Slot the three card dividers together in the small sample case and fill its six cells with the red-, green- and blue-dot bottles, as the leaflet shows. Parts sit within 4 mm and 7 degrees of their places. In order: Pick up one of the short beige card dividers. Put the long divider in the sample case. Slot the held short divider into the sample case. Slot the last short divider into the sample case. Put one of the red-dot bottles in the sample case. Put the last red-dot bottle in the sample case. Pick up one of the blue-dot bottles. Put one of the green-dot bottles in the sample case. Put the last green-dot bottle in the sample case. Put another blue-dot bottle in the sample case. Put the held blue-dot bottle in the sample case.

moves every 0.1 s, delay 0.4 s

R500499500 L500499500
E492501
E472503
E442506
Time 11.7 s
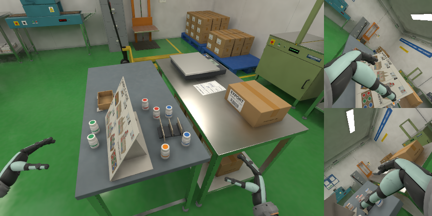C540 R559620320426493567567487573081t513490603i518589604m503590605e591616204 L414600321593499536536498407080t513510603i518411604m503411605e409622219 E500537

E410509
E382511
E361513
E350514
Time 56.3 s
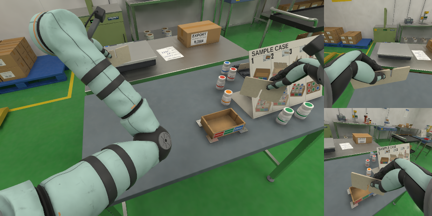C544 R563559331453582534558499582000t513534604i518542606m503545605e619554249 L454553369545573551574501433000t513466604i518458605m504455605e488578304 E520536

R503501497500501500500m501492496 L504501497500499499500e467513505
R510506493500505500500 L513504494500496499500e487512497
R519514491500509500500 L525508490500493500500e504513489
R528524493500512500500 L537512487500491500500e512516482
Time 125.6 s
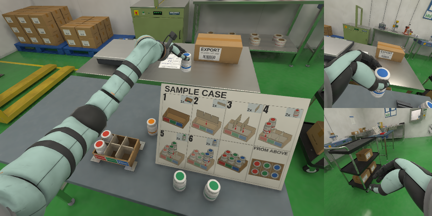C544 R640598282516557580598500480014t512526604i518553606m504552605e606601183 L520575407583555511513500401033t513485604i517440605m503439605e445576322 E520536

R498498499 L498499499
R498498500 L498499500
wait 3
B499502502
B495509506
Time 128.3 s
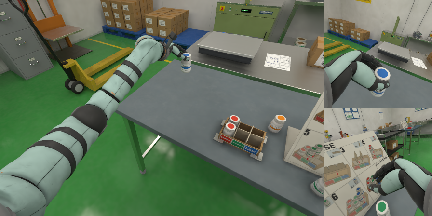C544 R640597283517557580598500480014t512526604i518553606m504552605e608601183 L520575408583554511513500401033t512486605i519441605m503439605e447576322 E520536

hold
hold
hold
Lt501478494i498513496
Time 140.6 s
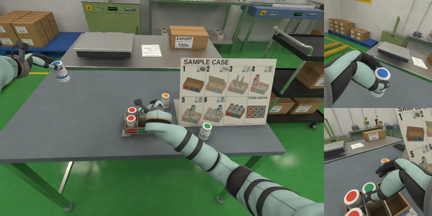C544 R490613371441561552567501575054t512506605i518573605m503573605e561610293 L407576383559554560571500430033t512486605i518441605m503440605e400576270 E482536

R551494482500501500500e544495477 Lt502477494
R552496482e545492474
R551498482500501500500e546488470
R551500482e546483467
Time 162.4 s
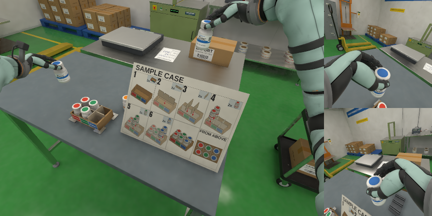C544 R531532376420556520524500597033t513515604i518560605m504562605e599563307 L406576383559555560571500430033t513485604i519440606m503439605e400576270 E482536

hold
R502498499
R497497499
R476494499500501501500
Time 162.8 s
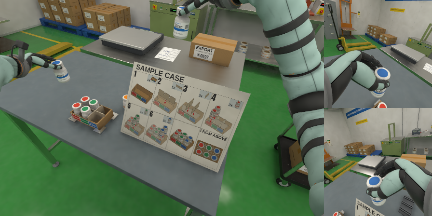C544 R515525375420556522526499596033t513515604i518560605m504561605e588556315 L407575383559554560571500430033t513485604i519440606m503439605e401576269 E482536

R456491499500502500500
R446492499500503500500
R445496499500503500500
R446501499501503500500
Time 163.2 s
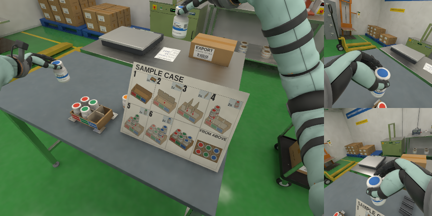C544 R514525375420555522527500596033t513515604i518560605m504561605e587556316 L406575383559555560571500430033t513485604i519440606m503439605e400576269 E482536

R447506500501503501500
R449513501501503501500
R451520501500503500500
R455527501500503500500
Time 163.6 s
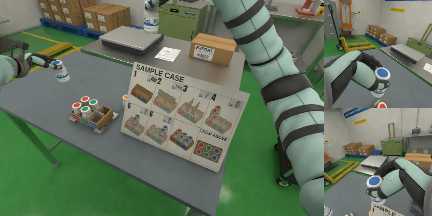C544 R491523376421556525530500595033t513515604i518560605m504561605e572551322 L407575383559555560571500430033t513485604i519440606m503439605e400576269 E482536

R459532501501503501500
R464538500501502501500
R469542500500502500500
R474546500500503500500
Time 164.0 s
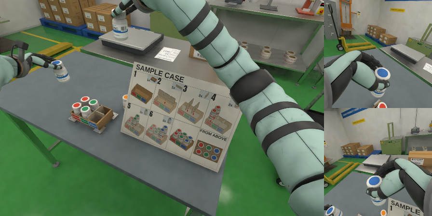C544 R469531377422556529535500594033t513515604i518560605m504561605e553551324 L407575383559555560571500430033t513485604i519440606m503439605e400576269 E482536

R478548500
R483550500500502501500
R487550500500502501500e492521492
R491551499500502500500e495519492
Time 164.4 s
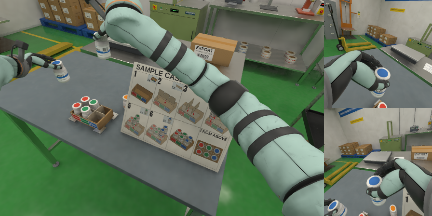C544 R453548378423556532538500593033t513515604i518560605m504561605e542559322 L407575383559555560571500430033t513485604i519440606m503439605e400576269 E482536

R494551498e495521492 Lt502478495i498513496m501510497
R496552498500501500500e496522491
R498552499e496521491
R500548499e496518491
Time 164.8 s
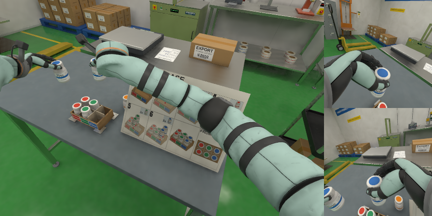C544 R446571379424555534541500591033t513515604i518560605m504561605e537569319 L407576383559554560571500430033t513485604i519440606m503439605e400577269 E482536

R501543498500501500500e496516491
R502533498e496511493
R502522499
R501510499
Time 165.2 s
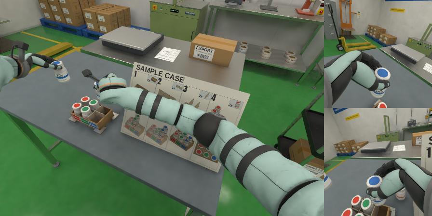C544 R444595379425555535542500591033t513515604i518560605m504561605e535579315 L407576383559554560571500430033t513486605i517440605m503440605e400576269 E482536

hold
hold
hold
hold
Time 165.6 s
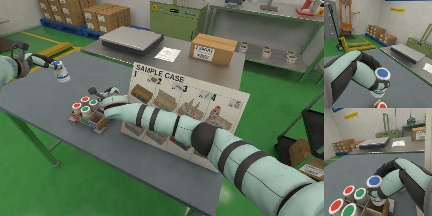C544 R443608379425555536543500590033t513515604i518560605m504561605e534584312 L407576383559554560571500430033t513486605i517441605m503440605e400576269 E482536

R502498499
R503498499t503521495m500491497
hold
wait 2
R497498497501500499500 Lt501477494
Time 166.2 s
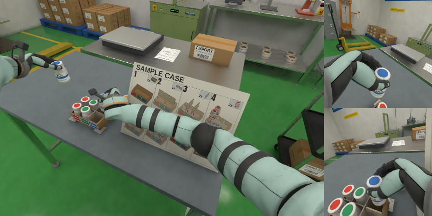C544 R444609379425556536543500590033t513515604i518560605m504561605e534585312 L407576383559554560571500430033t513486605i517441605m503440605e400576269 E482536

R493499496502500497500
R493500495502500497500t500522495
R494501495
R496501497501500500500
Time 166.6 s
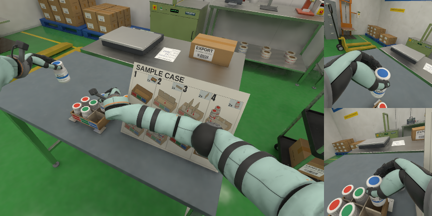C544 R444609379425556536543500590033t515515604i518559605m504561605e535585312 L407576383559554560571500430033t513486605i517441605m503440605e400576269 E482536

R499502498
R500505498
R501509499
R502513499
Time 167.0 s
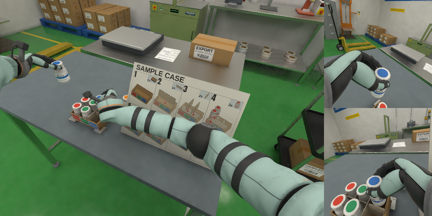C544 R440610378427557537543496590033t514515604i518559605m504561605e531585311 L407576383559554560571500430033t513486605i517441605m503440605e401576269 E482536

R502515499
R503515500
R502512499
R502508499
